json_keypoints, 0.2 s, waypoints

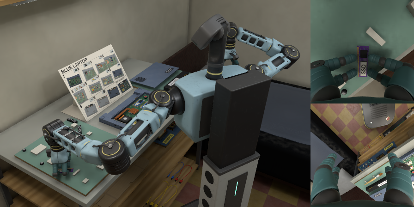R 300 -291 1043, 0 0 -100, 20 98 0, 112, tips 19 -66 131, 19 66 131, -19 66 131, -19 -66 131. L 221 614 825, 0 0 -100, -93 38 0, 21, tips 19 19 109, 19 -18 109, -19 -18 109, -19 19 109. Base. Camera -769 718 1740, 74 -41 -53, -48 -88 0
{"right": {"points": [300.1, -290.6, 1163.1, 287.1, -355.2, 1043.2, 313.2, -226.1, 1043.1], "thumb": [18.6, -65.9, 131.1], "index": [18.6, 65.7, 131.2], "middle": [-18.6, 65.7, 131.2], "ring": [-18.6, -65.7, 131.2]}, "left": {"points": [221.6, 613.7, 945.0, 202.4, 621.6, 825.1, 239.9, 606.2, 825.0], "thumb": [18.5, 18.7, 109.2], "index": [18.6, -18.1, 108.9], "middle": [-18.6, -18.4, 108.8], "ring": [-18.6, 18.6, 109.0]}, "base": [0.0, 0.0, 0.000]}

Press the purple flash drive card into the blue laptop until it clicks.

{"right": {"points": [299.9, -290.6, 1163.2, 286.9, -355.2, 1043.2, 313.0, -226.1, 1043.2]}, "left": {"points": [221.3, 614.0, 944.6, 202.0, 621.8, 824.6, 239.9, 606.3, 824.5], "thumb": [18.5, 18.0, 108.6], "middle": [-18.6, -18.6, 108.9], "ring": [-18.6, 19.1, 109.0]}, "base": [0.0, -0.1, 0.000]}
